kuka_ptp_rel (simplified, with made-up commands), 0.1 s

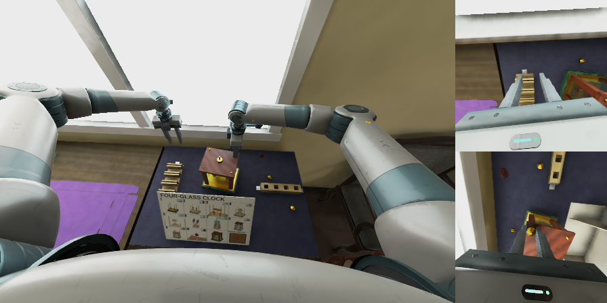R joints 74 16 -94 94 -106 83 -8, 575 -5 1004, 0 0 -100, -100 5 0, 24. L joints 85 42 -113 83 90 -63 -132, 657 332 977, 0 0 -100, 11 -99 0, 46. Torso joints 920. Base. Camera 131 7 1635, 58 4 -81, 7 -100 0

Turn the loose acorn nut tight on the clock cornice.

R: PTP_REL {A1 -0.82, A2 0.01, A3 1.16, A4 0.00, A5 -0.73, A6 0.94, A7 11.47}
R: GRIP(0.2)
